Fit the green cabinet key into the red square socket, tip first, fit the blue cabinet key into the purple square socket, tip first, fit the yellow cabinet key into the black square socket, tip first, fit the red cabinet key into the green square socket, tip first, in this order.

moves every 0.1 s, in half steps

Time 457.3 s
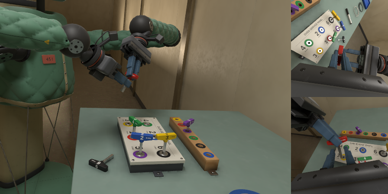C516 R488545436565558549560500420030e336499360 L491540437494573432433446449012e534507594

R469474473498504501500 L514514507511486490500
R460470457497508504500 L521522508514480487500e492470475
R454470440494514507500e441532502 L525528510517476485500e490462469
R453478429494518510500 L528530511519472484500
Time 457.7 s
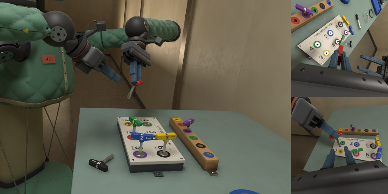C516 R479540425567561543555500416030e325504361 L496546438510580441438459434012e532500591

R459488424493522512500 L529532510519472484500
R463490422493524512500 L530532512521470483500
R471496434493522512500 L530530512522470485500
R477496447494520512500 L528530513522472485500
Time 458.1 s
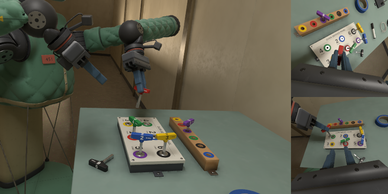C516 R472539410567568530541500409030e314510362 L503553440530585457450476417012e529493583

R484498461495516509500 L527530514520472486500e482472444
R487498473496510506500 L525528515521472488500e481474442
R491496486497506504500 L524526513519472489500e483486442
R495496494 L519528513518476491500e488498446
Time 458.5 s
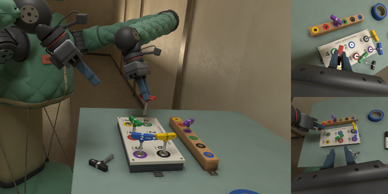C516 R470539405566571524534500406030e311512362 L508560442544587477466492406012e526487573

L514526511514482493500
L511522508509488496500
L505518506505494497500
L502512504502496499500
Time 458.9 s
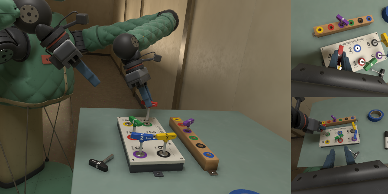C516 R470539404566571524534500406030e311512362 L510565443548587486473499404012e524488568

L499506503
L499504503
hold
R499496503
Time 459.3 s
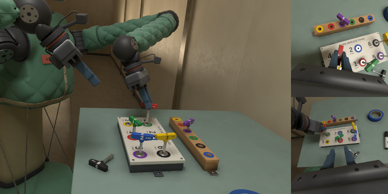C516 R470539404566571524534500406030e311512362 L510566443548587486474499403012e525489567

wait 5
L499498503
L498500501502500499500
L498502501
L498504501
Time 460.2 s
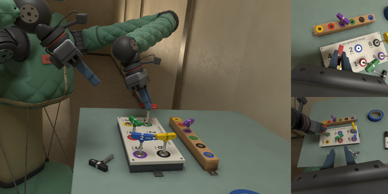C516 R470539404566571524534500406030e311512362 L510567443548587487474500403012e524489566

L499504503
L499504503
L499504503
L499506503
